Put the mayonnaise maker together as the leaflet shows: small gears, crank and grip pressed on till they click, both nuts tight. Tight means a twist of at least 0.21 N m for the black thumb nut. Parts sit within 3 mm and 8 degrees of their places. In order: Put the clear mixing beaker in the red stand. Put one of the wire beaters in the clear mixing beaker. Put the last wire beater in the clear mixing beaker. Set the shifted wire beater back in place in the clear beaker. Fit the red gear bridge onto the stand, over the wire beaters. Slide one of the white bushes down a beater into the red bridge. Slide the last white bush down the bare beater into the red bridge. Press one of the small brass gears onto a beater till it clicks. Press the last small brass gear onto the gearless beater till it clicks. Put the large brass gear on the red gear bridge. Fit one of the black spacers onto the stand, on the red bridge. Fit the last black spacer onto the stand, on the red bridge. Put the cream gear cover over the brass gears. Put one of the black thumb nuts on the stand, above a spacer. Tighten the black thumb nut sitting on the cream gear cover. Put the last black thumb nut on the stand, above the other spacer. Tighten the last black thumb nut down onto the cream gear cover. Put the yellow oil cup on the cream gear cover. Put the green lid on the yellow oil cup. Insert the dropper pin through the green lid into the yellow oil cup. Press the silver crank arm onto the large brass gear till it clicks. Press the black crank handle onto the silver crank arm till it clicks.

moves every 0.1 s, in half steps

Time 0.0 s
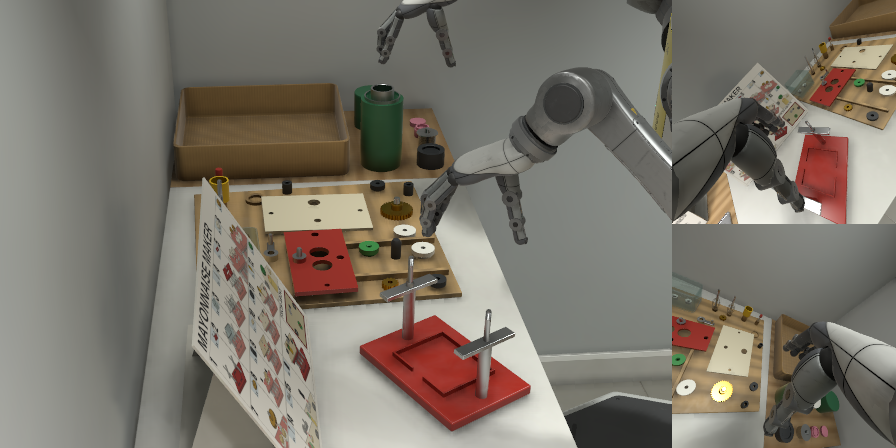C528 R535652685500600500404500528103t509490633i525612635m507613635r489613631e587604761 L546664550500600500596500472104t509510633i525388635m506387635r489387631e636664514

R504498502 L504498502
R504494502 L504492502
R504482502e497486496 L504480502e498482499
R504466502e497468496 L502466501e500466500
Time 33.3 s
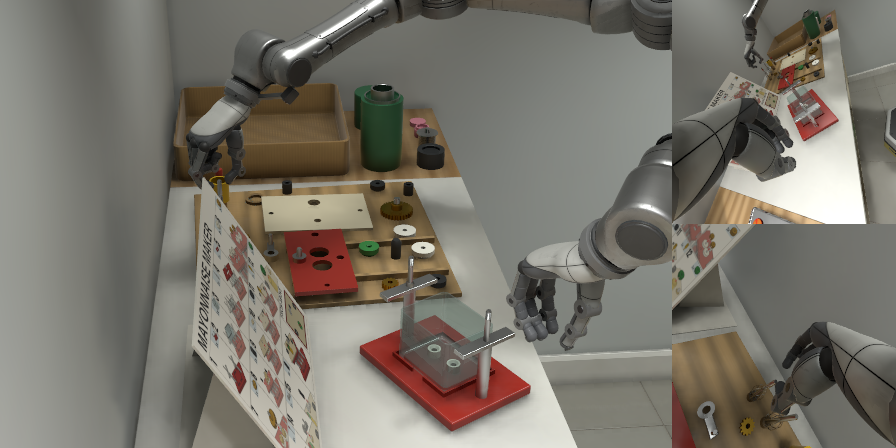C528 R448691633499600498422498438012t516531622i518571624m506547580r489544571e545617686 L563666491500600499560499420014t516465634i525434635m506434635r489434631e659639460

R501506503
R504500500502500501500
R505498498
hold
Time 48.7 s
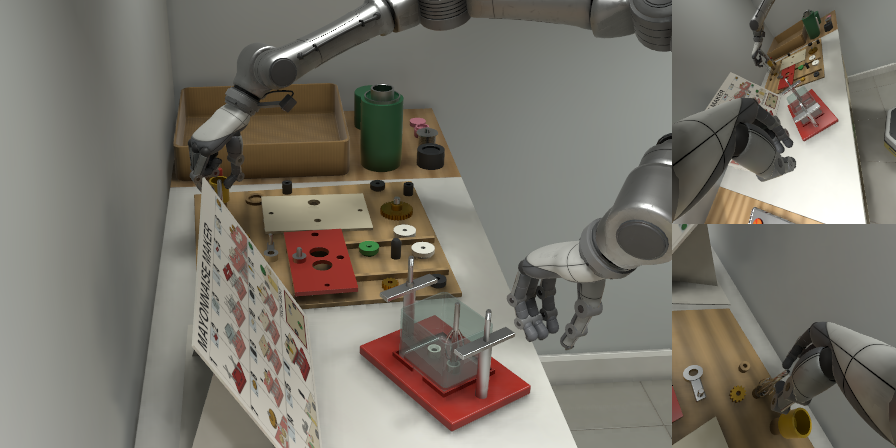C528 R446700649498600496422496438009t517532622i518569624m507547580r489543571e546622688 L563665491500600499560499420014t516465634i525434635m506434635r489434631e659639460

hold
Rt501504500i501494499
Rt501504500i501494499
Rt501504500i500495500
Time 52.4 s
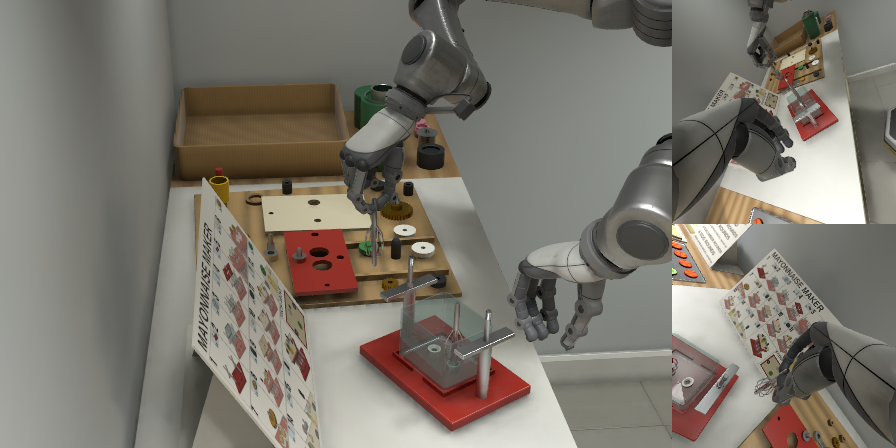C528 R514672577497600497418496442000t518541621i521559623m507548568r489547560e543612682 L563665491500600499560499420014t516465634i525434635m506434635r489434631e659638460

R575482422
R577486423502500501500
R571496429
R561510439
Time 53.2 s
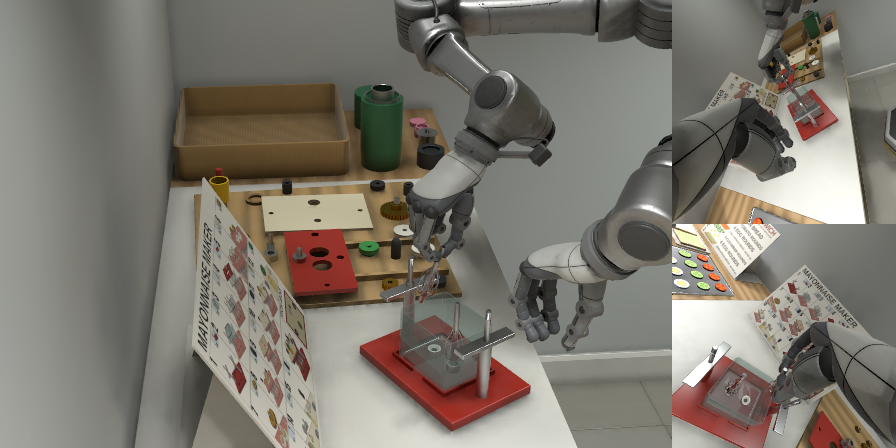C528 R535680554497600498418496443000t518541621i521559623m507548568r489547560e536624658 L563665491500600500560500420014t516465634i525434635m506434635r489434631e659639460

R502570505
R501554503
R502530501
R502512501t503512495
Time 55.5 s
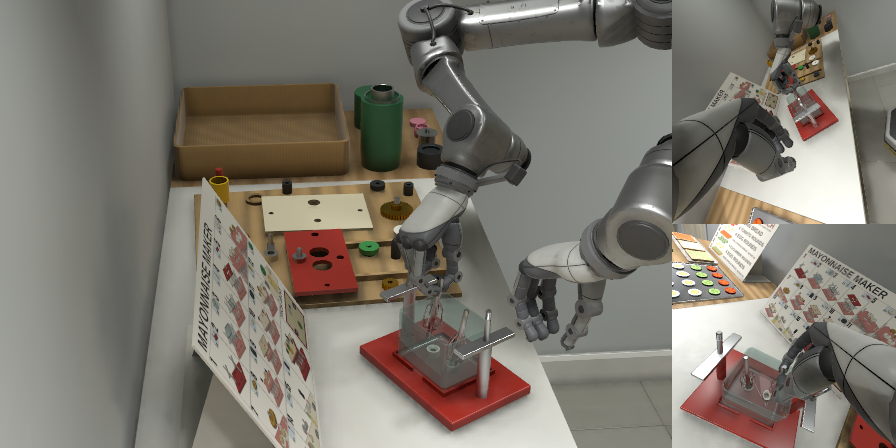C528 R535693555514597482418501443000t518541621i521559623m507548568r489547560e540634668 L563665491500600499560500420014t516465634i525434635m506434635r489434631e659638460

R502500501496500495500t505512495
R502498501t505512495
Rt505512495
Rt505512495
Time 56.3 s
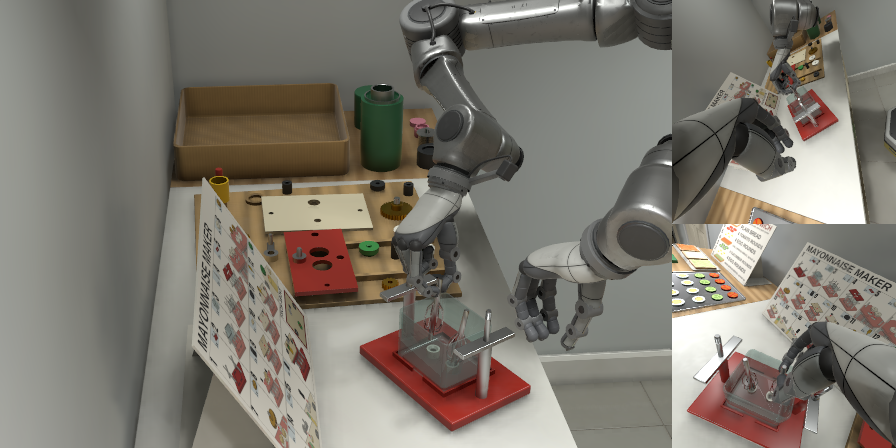C528 R535694555520595476418503443000t518541621i521559623m507548568r489547560e541634671 L563665491500600500560500420014t516465634i525434635m506434635r489434631e659638460

R497500505489500492500t506512495
R499500502492500494500t506512495
R502498501t506512495
Rt506512495
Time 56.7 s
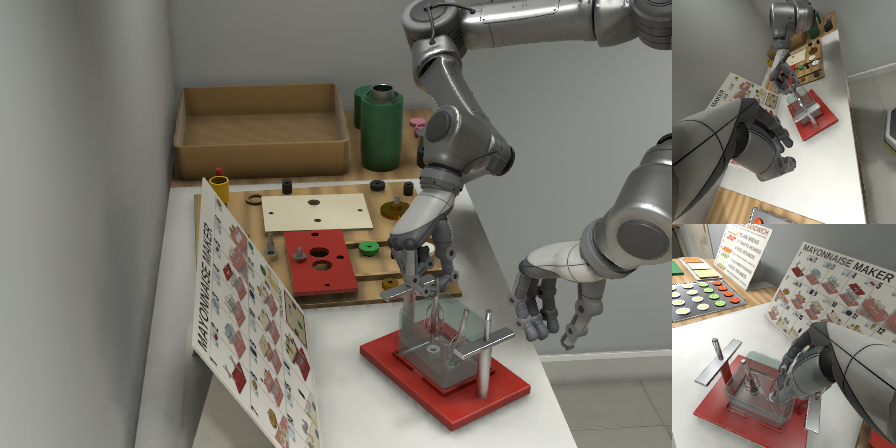C528 R534694555524593471418504443000t518541621i521559623m507548568r489547560e542635674 L563665491500600499560500420014t516465634i525434635m506434635r489434631e659638460

Rt506512495
Rt506512495
Rt506512495
R504500500t506512495
Rt506512495
Rt506512495
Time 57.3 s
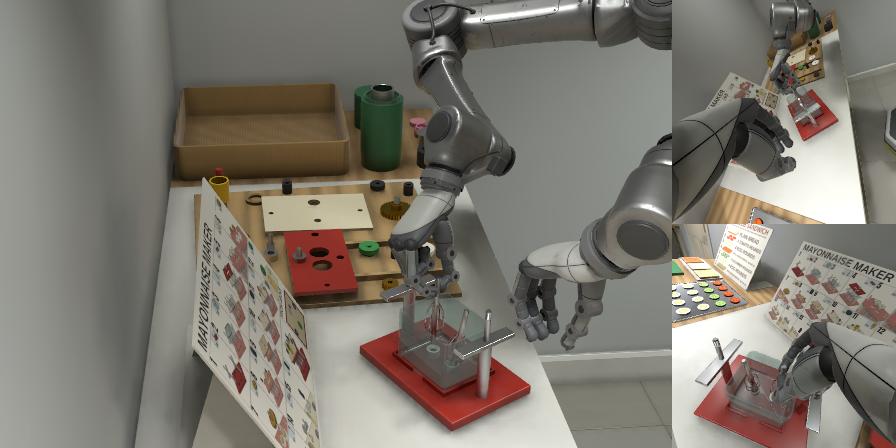C528 R535694555524592471418504443000t518541621i521559623m507548568r489547560e542635674 L563665491500600499560500420014t516465634i525434635m506434635r489434631e659638460

Rt507512495
Rt507512495
Rt507512495
R502500501t507512495
R502504501499500497500t507512495
R503508504498500495500t507512495
R501508503t507512495
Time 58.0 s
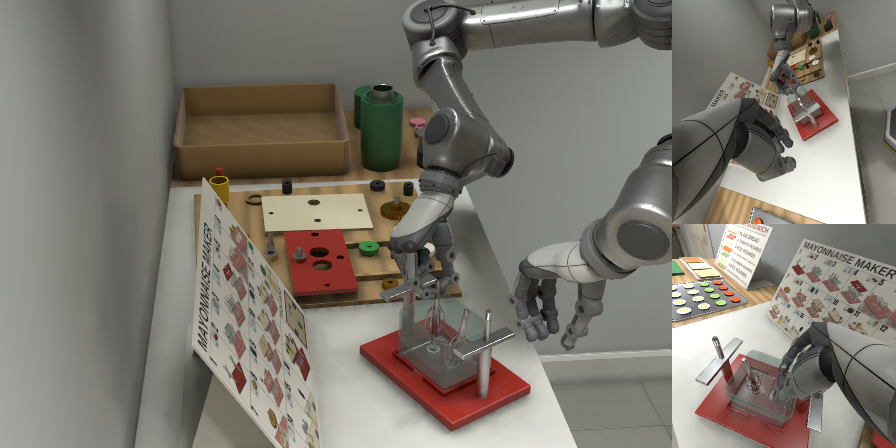C528 R535695555526592470418505443000t518541621i521559623m507548568r489547560e543636674 L563665491500600499560500420014t516465634i525434635m506434635r489434631e659638460

R502508501499500497500t507512495
R503508499t507512495
R504508502t507512495
R504510502t507512496
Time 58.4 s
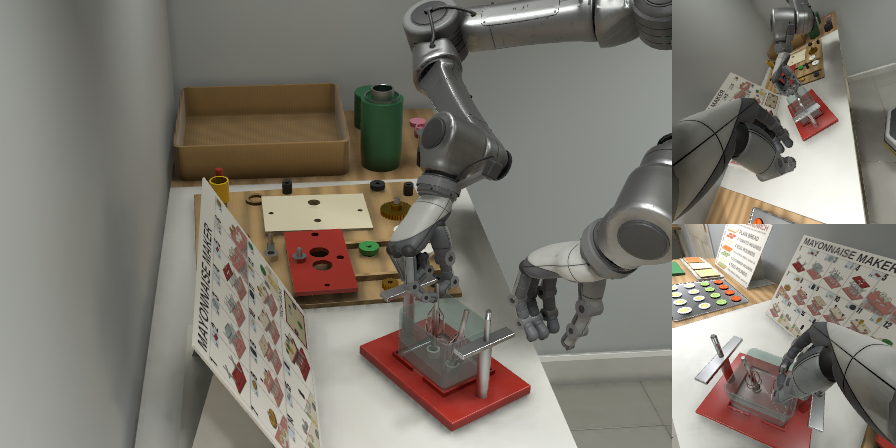C528 R535696555527591470418506443000t518541621i521559623m507548568r489547560e543637674 L563665491500600499560500420014t516465634i525434635m506434635r489434631e659638460

R502498501t507512496
Rt507512496
Rt507512495
Rt507512495
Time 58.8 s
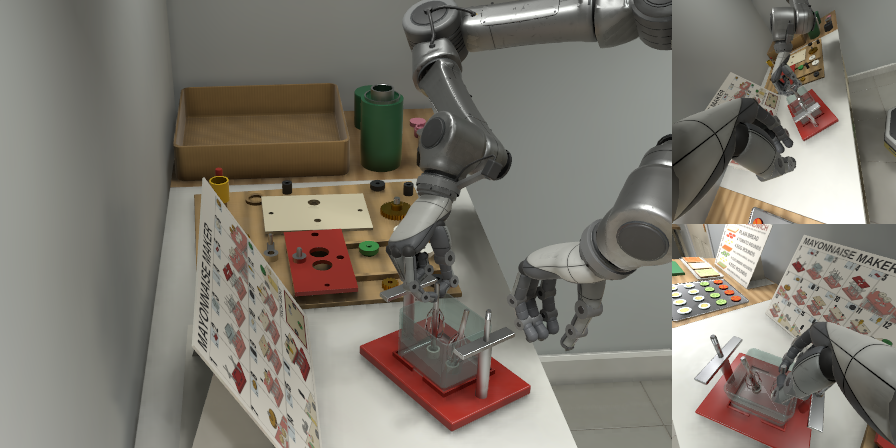C528 R534696555528591470418506443000t518541621i521559623m507548568r489547560e543637674 L563666491500600500560500420014t516465634i525434635m506434635r489434631e659638460

Rt507512495
Rt507512495
R504496502t507512495
R502490501t507512495
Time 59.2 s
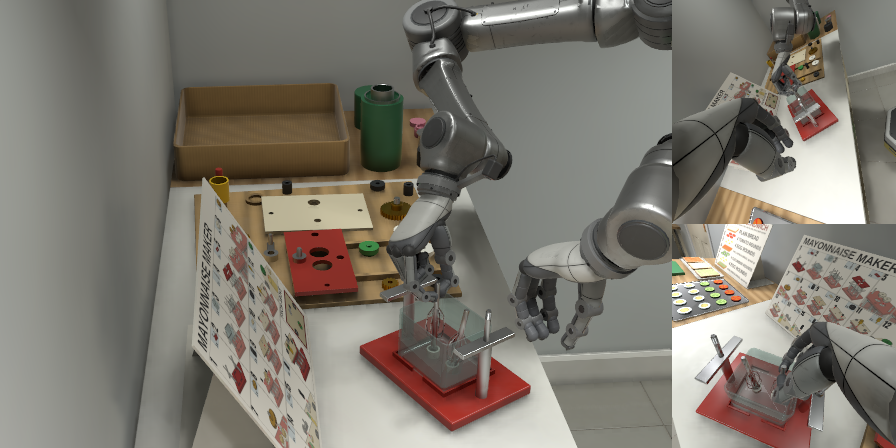C528 R535696555527591470418506443000t518541621i521559623m507548568r489547560e543636674 L563665491500600499560500420014t516465634i525434635m506434635r489434631e659638460

R502486501t507512495
Rt507512495
Rt507512495
Rt507512495
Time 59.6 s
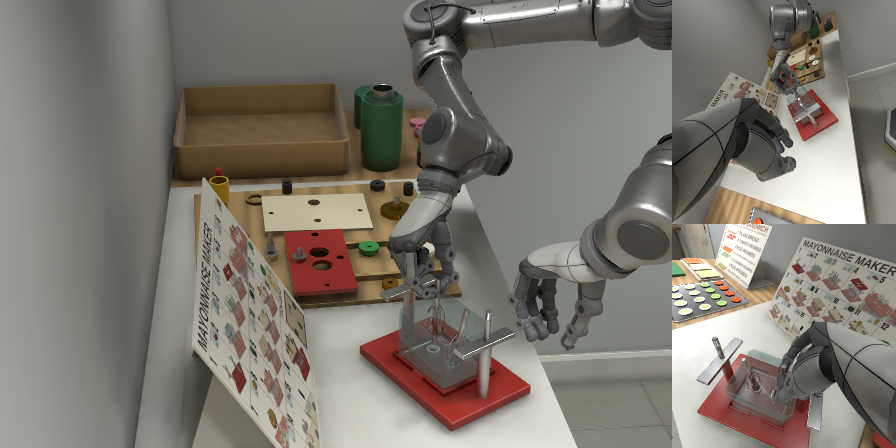C528 R535695555528591470418506443000t518541621i521559623m507548568r489547560e543636674 L563665491500600499560500420014t516465634i525434635m506434635r489434631e659638460

Rt507512495
Rt507512495
Rt507512495
R502502501498500499500t507512496
R500506500497500496500t507512496
R500510500t507512495
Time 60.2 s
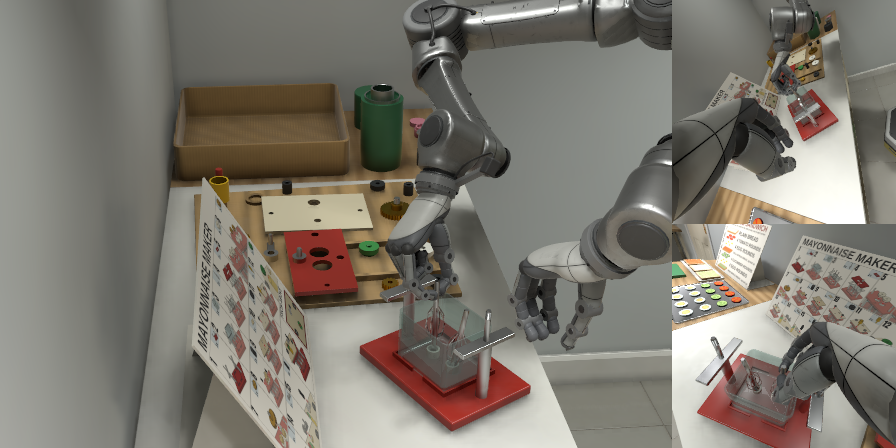C528 R534695555529591469418506443000t518541621i521559623m507548568r489547560e543636675 L563665491500600499560500420014t516465634i525434635m506434635r489434631e659638460

R502510501t507512495i500487493
R502508501t507512495
R502508501t508512495i502488494
R504510502t507513495i502489494
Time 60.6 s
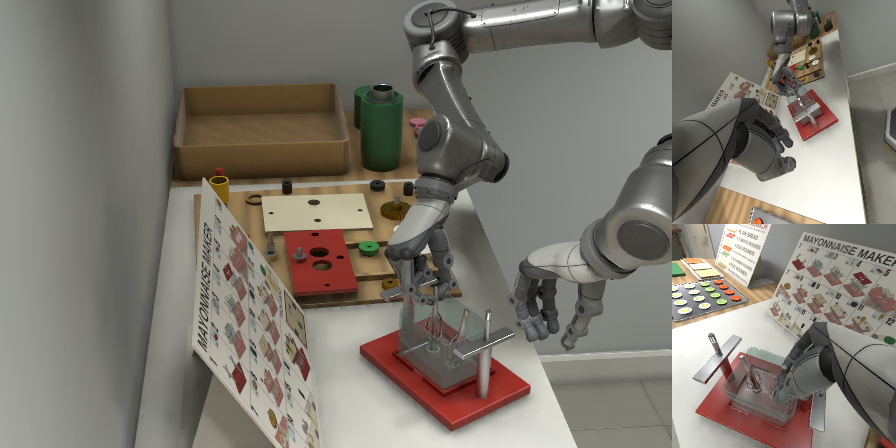C528 R534698555529591469418507443000t518541621i519559623m507548567r489547560e543638674 L563665491500600499560500420014t516465634i525434635m506434635r489434631e659638460

R504510502t506510496i502491495
R502506501t506512496i502489495
Rt506512495i502488494
Rt506512495
Rt506512495
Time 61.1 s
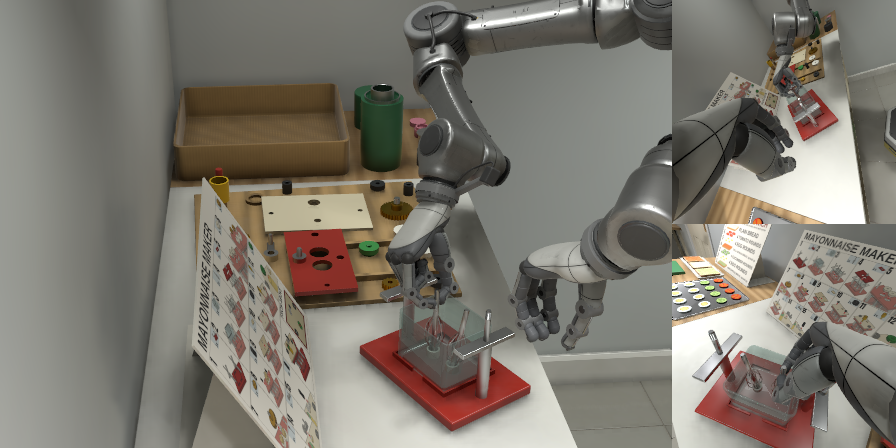C528 R535699555529591469418506443000t518541622i519559623m507548567r490547560e543639674 L563665491500600500560500420014t516465634i525434635m506434635r489434631e659638460

R502498501500500500500t506512495
Rt506512495
Rt506512495
Rt506512495
R502498501500500500500t506512495
Rt506512495
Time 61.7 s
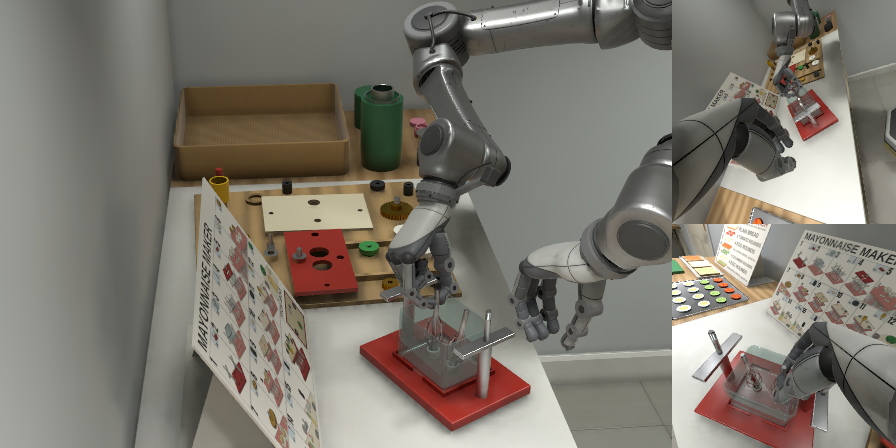C528 R535699555528591470418506443000t518541622i519559623m507548567r489547560e543639674 L563665491500600499560500420014t516465634i525434635m506434635r489434631e659638460

Rt506512495
Rt506512495
Rt506512495i502489494
Rt503506498i501495498
Rt500499500i500499500
Ri500501500
hold
Rt500500499i500501500
Rt500499500i500501500
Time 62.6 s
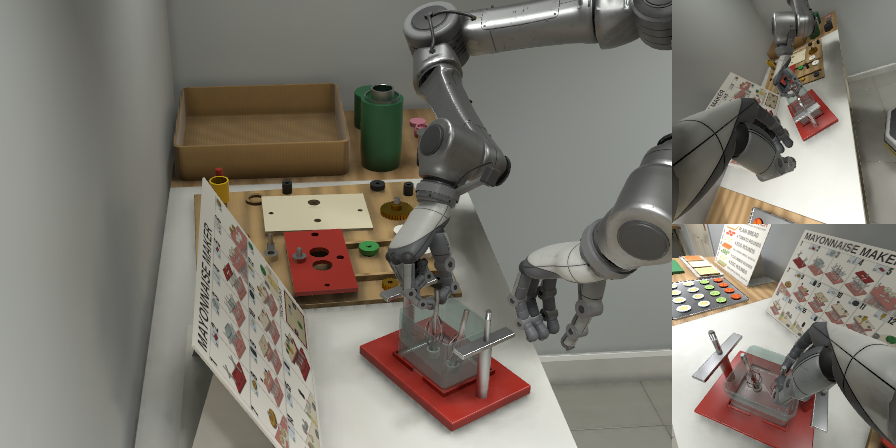C528 R534699555528591470418507443000t518539622i519561623m507548567r489547560e543639674 L563665491500600499560500420014t516465634i525434635m506434635r489434631e659638460

Rt499495500i499506500m500500501r500499501
Rt499494500i499507500m500499506r500498505
Ri499505500
Rt500498500m500500507r500498510
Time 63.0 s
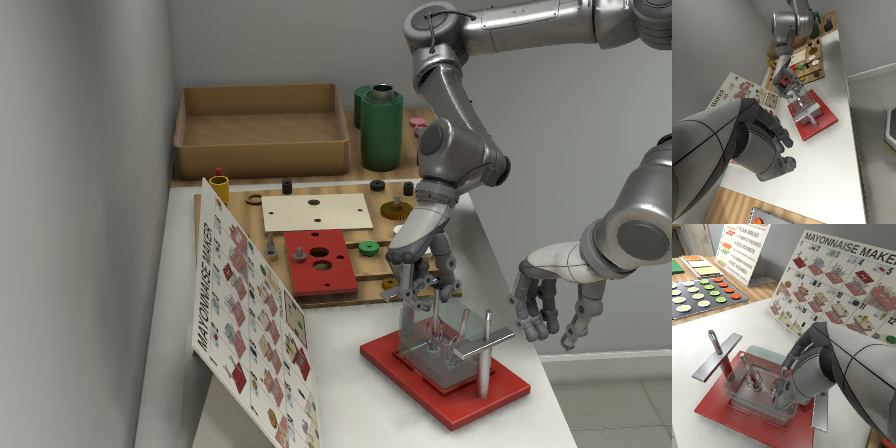C528 R534699555528591470418507443008t517533622i518568623m507547573r490545565e543639674 L563665491500600499560500420014t516465634i525434635m506434635r489434631e659638460

R504486502m500500507
R501464503498500499500
R499438506
R496418512499496502500m500500502
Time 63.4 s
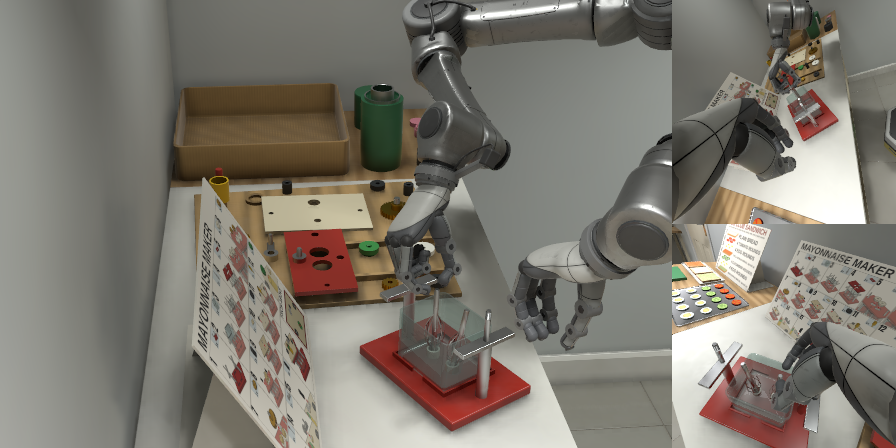C528 R534690556529591469418506443008t517533622i518568623m507547579r490544571e543634675 L563665491500600499560500420014t516465634i525434635m506434635r489434631e659638460

R485420528500486509500
R470442550502476514500
R458464566501470516500
R456480572501468516500e519434550
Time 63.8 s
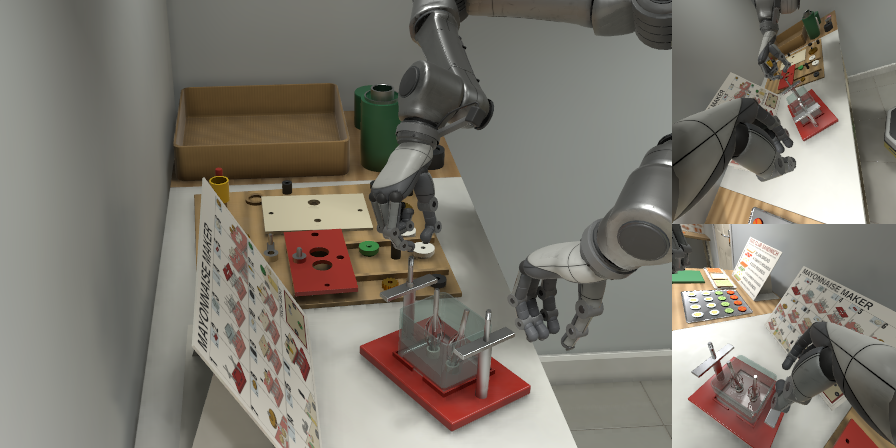C528 R527679567524594474429498429008t517533622i518568623m507547580r490544571e544620684 L563665491500600500560500420014t516465634i525434635m506434635r489434631e659638460

R456492572502468517500e521440542 Le496502503
R455496569502468517500e518446530
R455498569502466517500
R456500572503466515500
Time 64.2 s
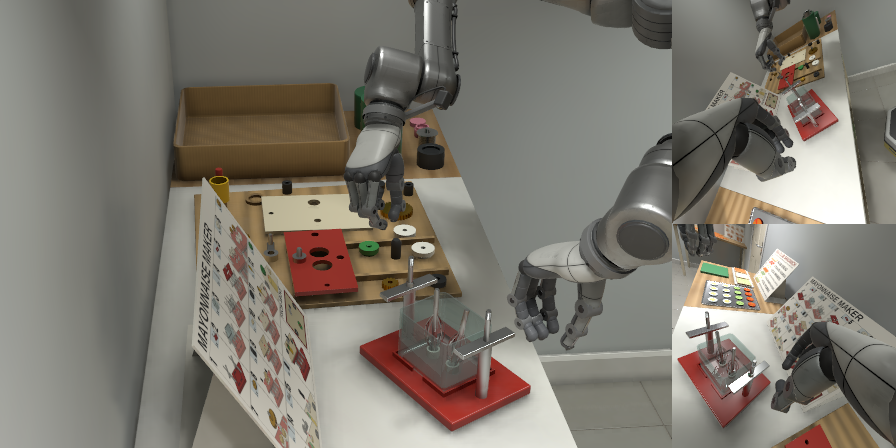C528 R516679582518596480449492414008t517533622i518568623m507547580r490544571e549608693 L563665491500600499560500420014t516465634i525434635m506434635r489434631e659639460

R457500570505466516500
R457500570505466516500
R458500568506466514500
R458498568507466513500
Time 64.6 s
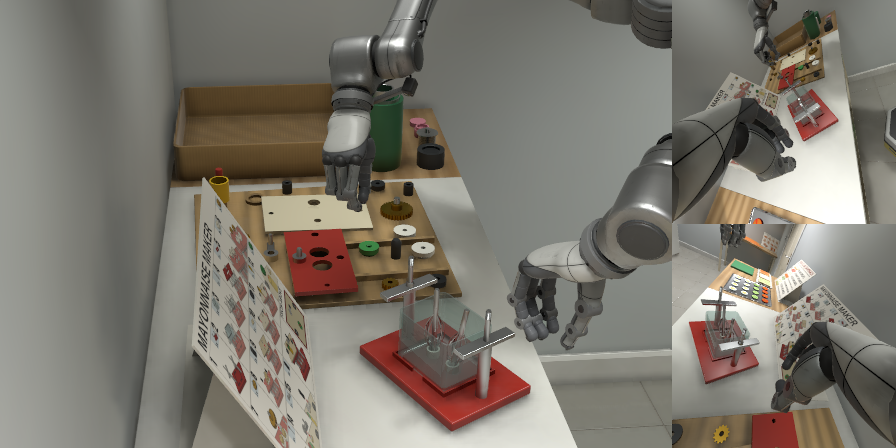C528 R506680597510599487472490404008t517533622i518568623m507547580r490544571e552602696 L563665491500600499560500420014t516465634i525434635m506434635r489434631e659639460

R459502569510464512500
R459506569510464512500
R460518567508464511500
R460532567508464511500
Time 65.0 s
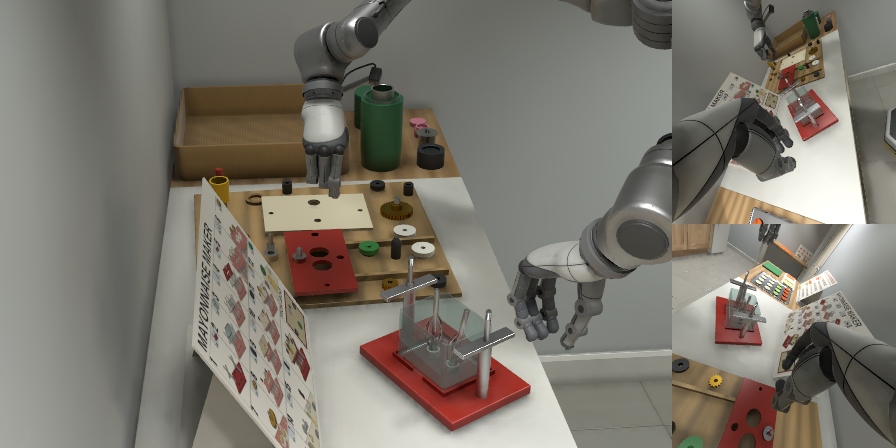C528 R498682610505600493495493400008t517533622i518568623m507547580r490544571e553605697 L563665491500600499560500420014t516465634i525434635m506434635r489434631e659639460

R464554560509468509500e481538476
R470578548508476506500e476546469
R482590529507486504500e476550469
R495588513505494503500
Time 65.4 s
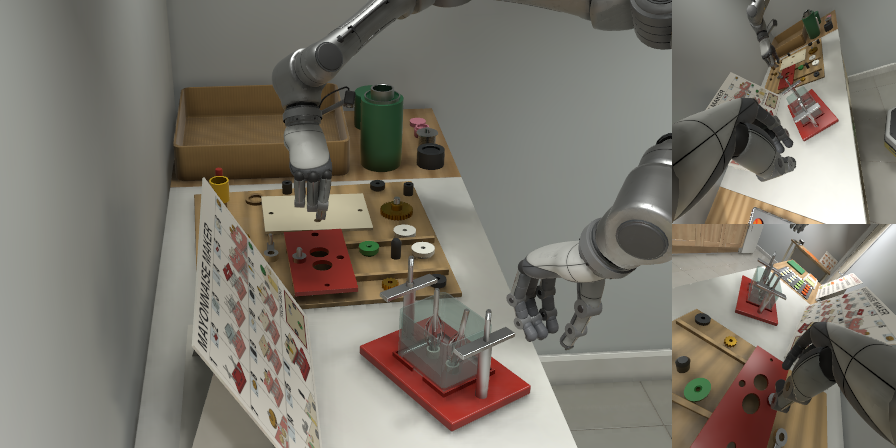C528 R490699621501600498513498401008t517533622i518568623m507547580r490544571e549614693 L563666491500600499560499420014t516465634i525434635m506434635r489434631e659638460

R503572504
R504552500
R503528499
hold
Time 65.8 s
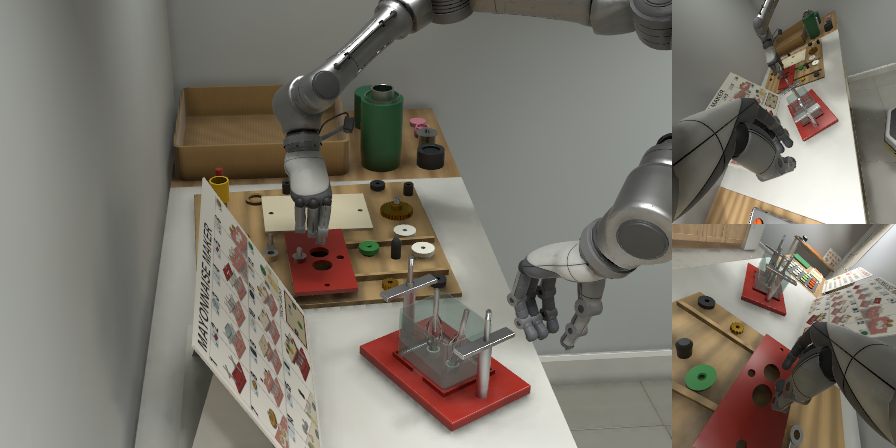C528 R490709621500600499514499401008t517533622i518568623m507547580r490544571e548620691 L563665491500600499560499420014t516465634i525434635m506434635r489434631e659639460

hold
hold
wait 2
R504494497
hold
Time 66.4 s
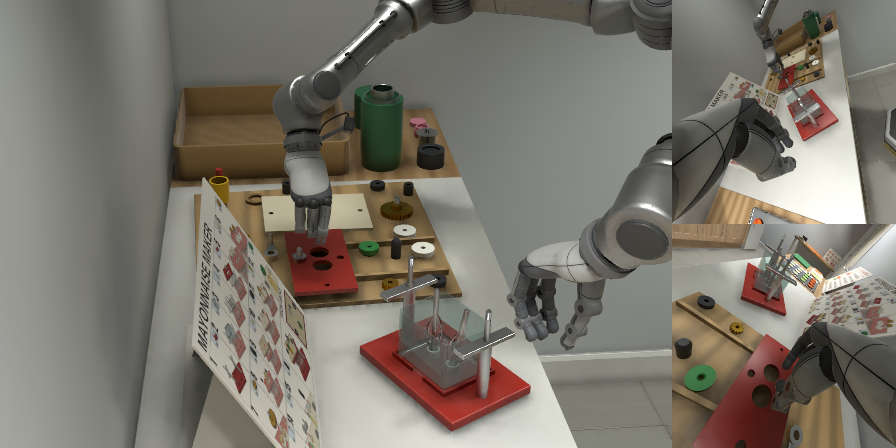C528 R490709621500600499514499401008t517533622i518568623m507547580r490544571e548620691 L563665491500600499560499420014t516465634i525434635m506434635r489434631e659639460

hold
R503494499t500499500i500501500
R505476498t499497500i499503500
R509454491500502500500
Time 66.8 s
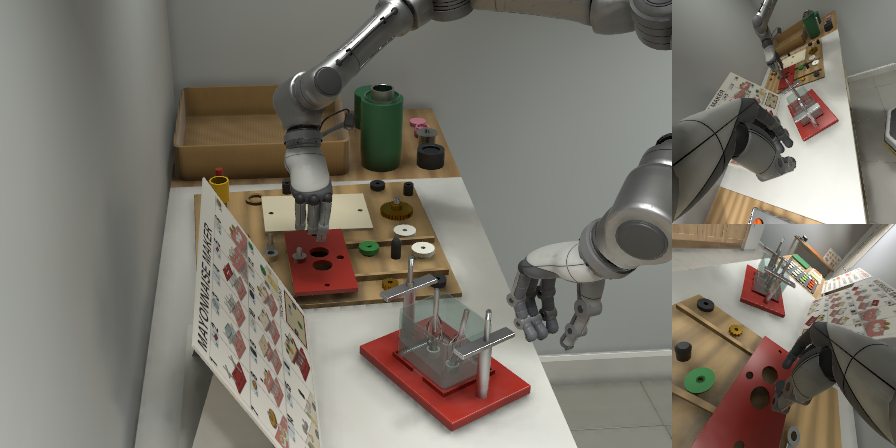C528 R490706621500600499514499401011t517531622i518570624m507547580r490544571e548619691 L563666491500600499560499420014t516465634i525434635m506434635r489434631e659639460

R521438473500510500500i500502500
R537434451500520500500e506452510 Le495498502
R551444432500528500500e504450505
R558456420500532500500
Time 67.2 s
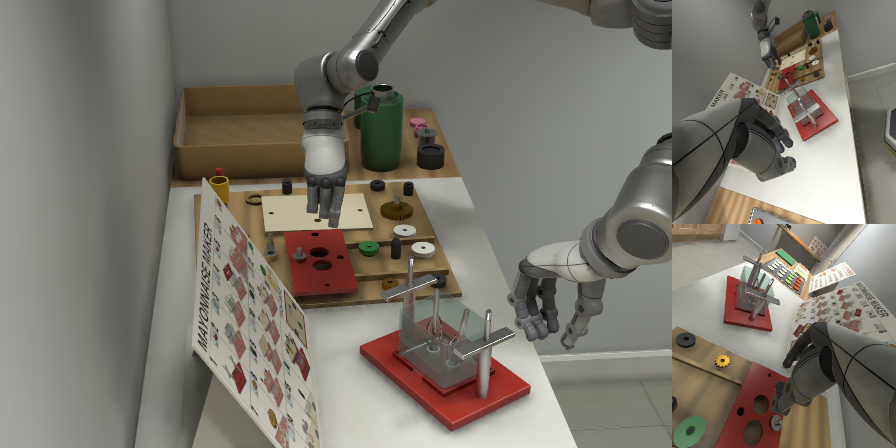C528 R498694609500600499498499400013t516530622i518572624m507547580r490544571e550609694 L563665491500600499560499420014t516465634i525434635m506434635r489434631e660638460

R562466415500534500500
R563472414500536500500
R565474410498536499500
R565476410497536501500
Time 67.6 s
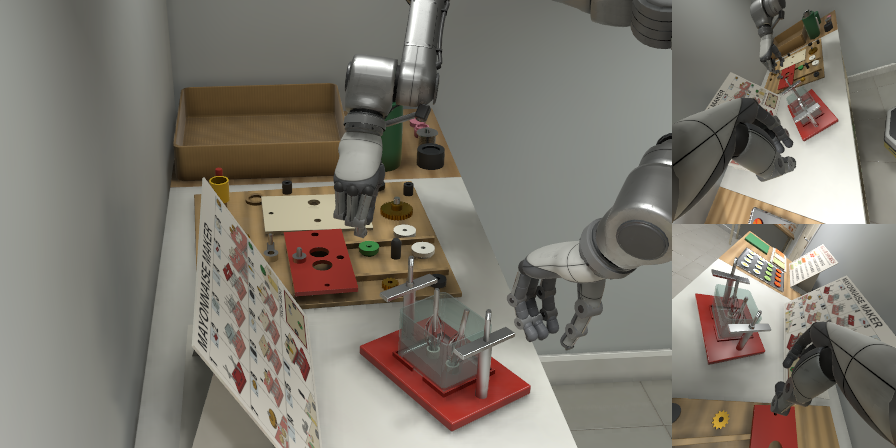C528 R511688591501600500472500404013t516530622i518572624m507547580r490544571e549605692 L563665491500600499560499420014t516465634i525434635m506434635r489434631e659638460

R564476412499536502500
R565476410497536501500
R563476411497538501500
R563476411499538502500
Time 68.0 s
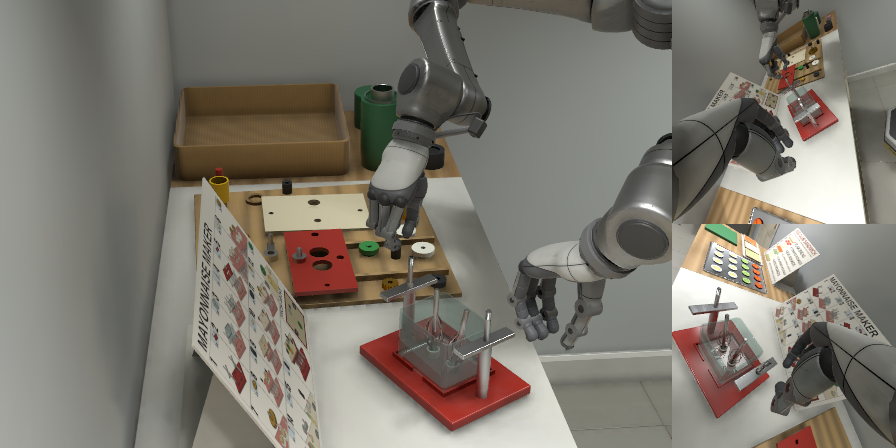C528 R522684574500600499451499413013t516530622i518572624m507547580r490544571e544614684 L563665491500600499560499420014t516465634i525434635m506434635r489434631e659638460

R562476413500536500500
R564476412500536500500e465534389
R564482412500536500500e470532376
R563490414502534501500e477534371
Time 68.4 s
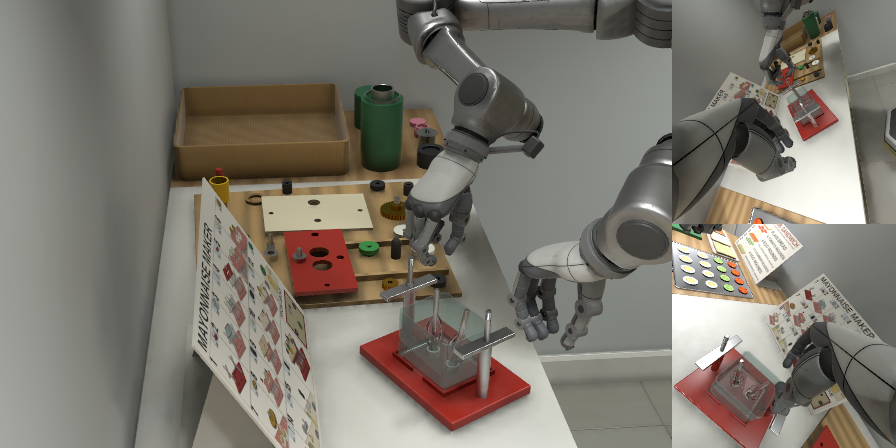C528 R535680556500600499429500429013t516530622i518572624m507547580r490544571e537622663 L563665491500600499560499420014t516465634i525434635m506434635r489434631e659638460

R555514425502530501500e488540381
R544536442502524501500e497544402
R524542467499514502500
R510536489
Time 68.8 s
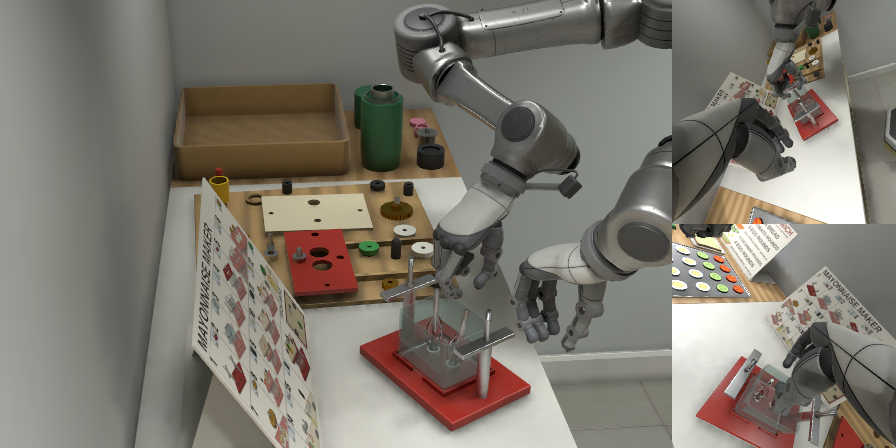C528 R544686543500600499418499443013t516530622i518572624m507547580r490544571e536630643 L563666490500600500560500420014t516465634i525434635m506434635r489434631e659638460

R504522502500500500500
hold
hold
hold
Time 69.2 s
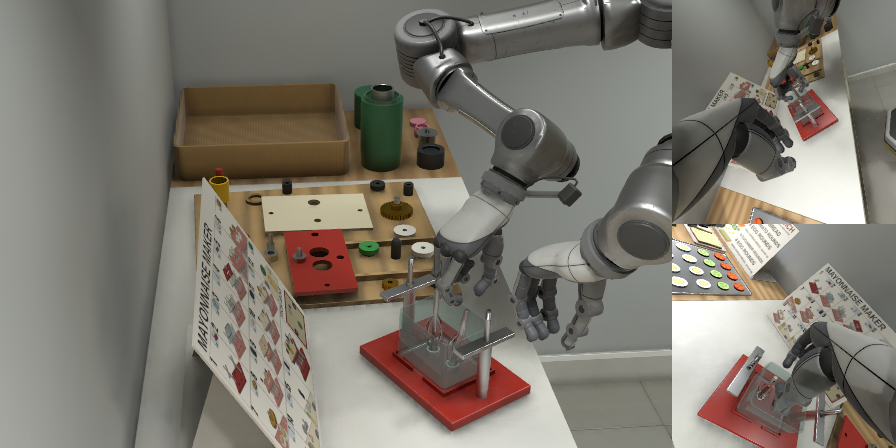C528 R544688543500600500418500443013t516530622i518572624m507547580r490544571e536632643 L563665491500600499560500420014t516465634i525434635m506434635r489434631e660638460

hold
hold
R500498504
R500500504
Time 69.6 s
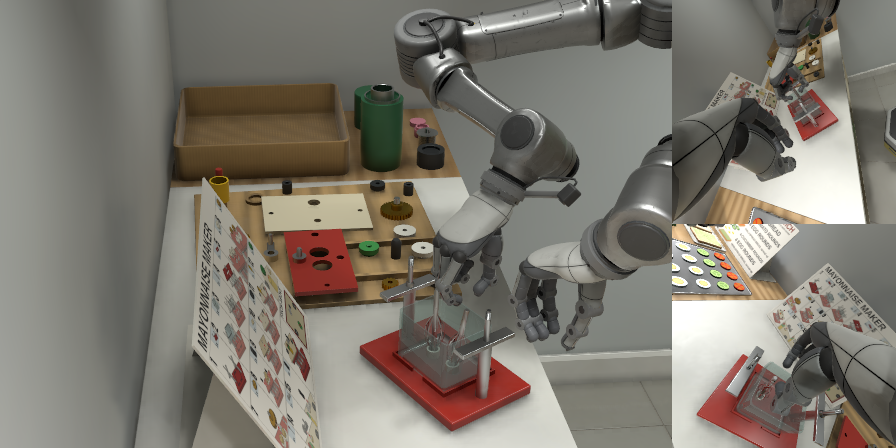C528 R544688543500600500418500443013t516530622i518572624m507547580r490544571e536632643 L563665491500600500560500420014t516465634i525434635m506434635r489434631e660638460

R500500504
hold
hold
hold
R502510501
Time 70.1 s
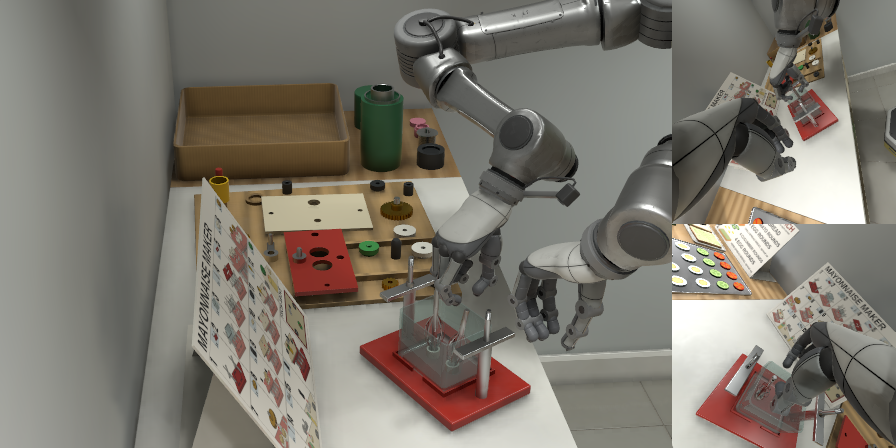C528 R544689543500600500418500443013t516530622i518572624m507547580r490544571e536632643 L563665491500600500560500420014t516465634i525434635m506434635r489434631e659638460

R503522499
R501528498
R500528500
R502526501
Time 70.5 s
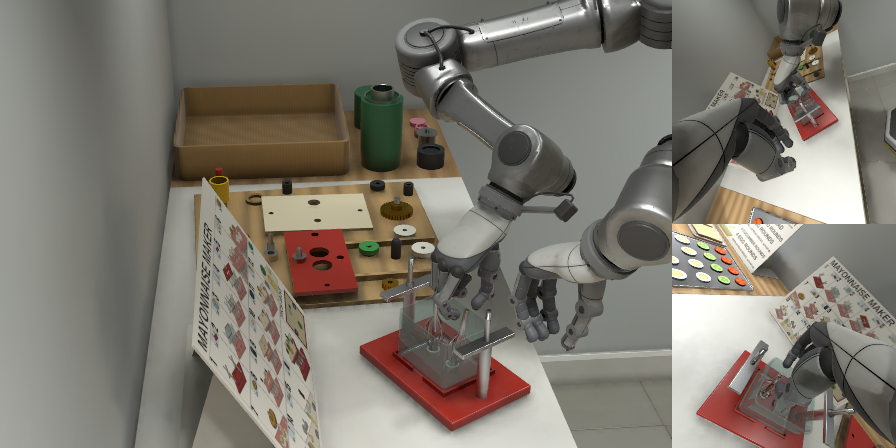C528 R544695543500600500418500443013t516530622i518572624m507547580r490544571e537636643 L563666491500600500560500420014t516465634i525434635m506434635r489434631e659638460

R502520501
R502510501
hold
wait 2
Rt500503500i500497500
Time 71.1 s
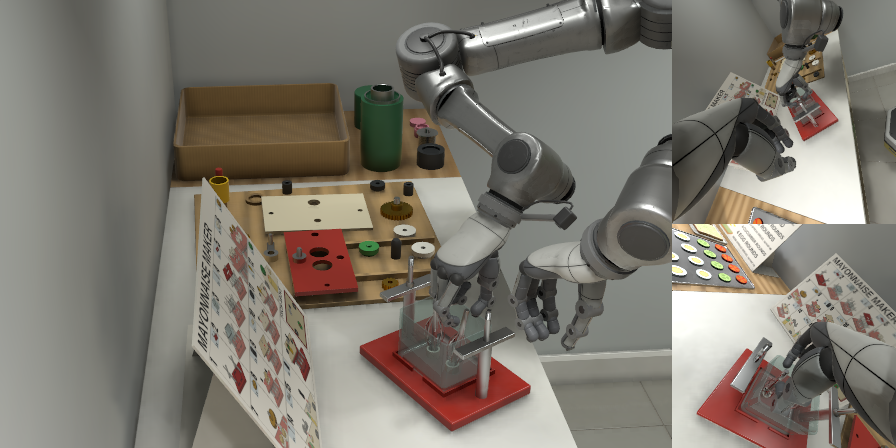C528 R544697543500600500418500443013t516530622i518572624m507547580r490544571e538638643 L563665491500600500560500420014t516465634i525434635m506434635r489434631e659638460

Rt500504500i500495500
hold
Rt501504500i501495500
Rt501504500i501495500
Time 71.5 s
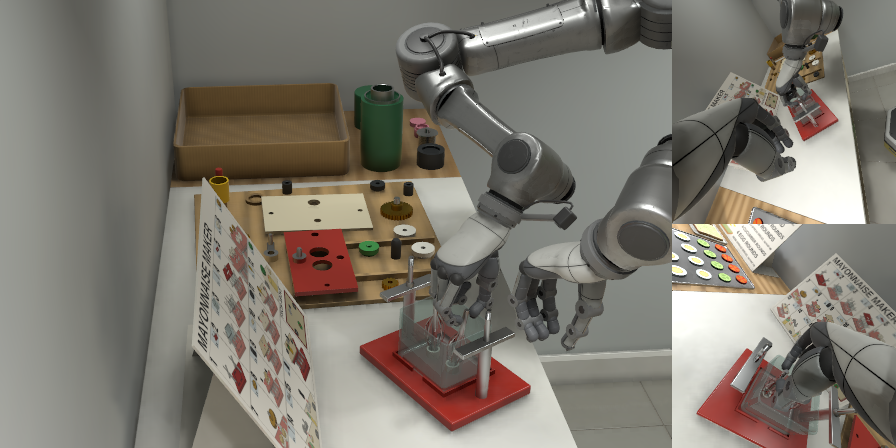C528 R544697543500600500418500443005t517535622i519566624m507547580r490544571e538638643 L563665491500600500560500420014t516465634i525434635m506434635r489434631e659638460

Rt501504500i501495500
Rt500504500i500495500
Rt500504501i500495500
Rt500504501i500495500
Rt500501500i500499499
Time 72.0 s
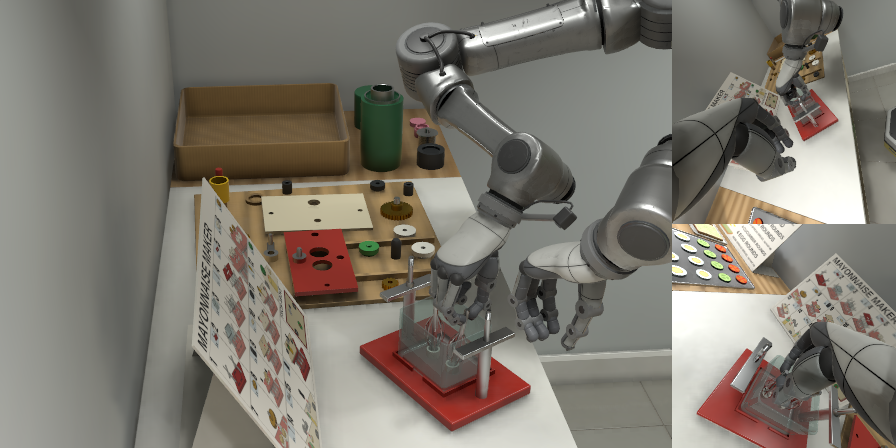C528 R544697543500600500418500443000t518539623i519561624m507547580r490544571e538638643 L563665491500600500560500420014t516465634i525434635m506434635r489434631e659638460

Rt500503498i501496497m500500499r500500499
Rt500506497i501493496m500500496r500500497
Rt500507497
Rt500507497i501493497m500500496r500500497
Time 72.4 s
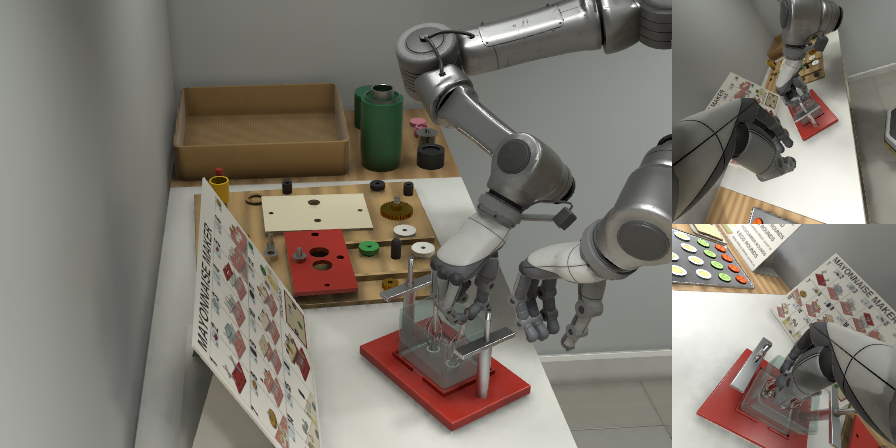C528 R544697543500600500418500443000t518540622i519559623m507547577r490544569e538638643 L563666491500600500560500420014t516465634i525434635m506434635r489434631e659638460

Rt500508497m500500497r500500497
Rt500507497m500500497r500500497
Rt500507498m500500497r500500497
hold
Rt500507498m500500497r500501497
